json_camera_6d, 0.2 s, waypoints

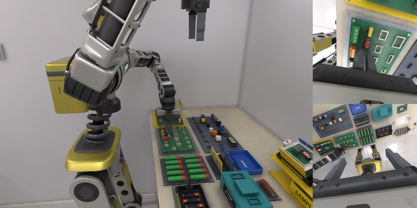R 122 -212 625, 3 93 36, 3 35 -93, 110. L 62 133 1028, 3 93 35, 100 -5 6, 5. Base. Camera 523, -3 -94 -35
{"right": {"position": [0.122, -0.212, 0.625], "rotation": [0.999, -0.037, 0.015, 0.027, 0.355, -0.935], "gripper": 0.110}, "left": {"position": [0.062, 0.133, 1.028], "rotation": [-0.075, -0.352, 0.933, 0.997, -0.055, 0.059], "gripper": 0.005}, "base": [0.000, 0.000, 0.000]}

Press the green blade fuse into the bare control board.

{"right": {"position": [0.124, -0.212, 0.626], "rotation": [0.999, -0.035, 0.016, 0.027, 0.354, -0.935], "gripper": 0.110}, "left": {"position": [0.062, 0.148, 1.036], "rotation": [-0.077, -0.351, 0.933, 0.997, -0.051, 0.063], "gripper": 0.000}, "base": [0.000, 0.000, 0.000]}
